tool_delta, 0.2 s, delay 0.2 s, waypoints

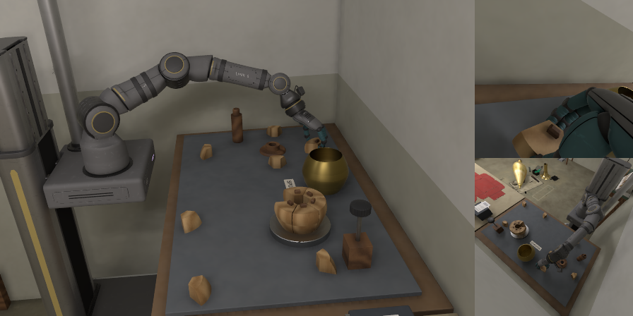R 211 620 1277, 15 97 19, 67 4 -74, 37, tips 13 11 105, 18 61 105, 4 62 105. Base. Camera 694, -2 46 89, 100 5 0

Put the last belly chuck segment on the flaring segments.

R454530410503500491486t501512498i499493499m500496499
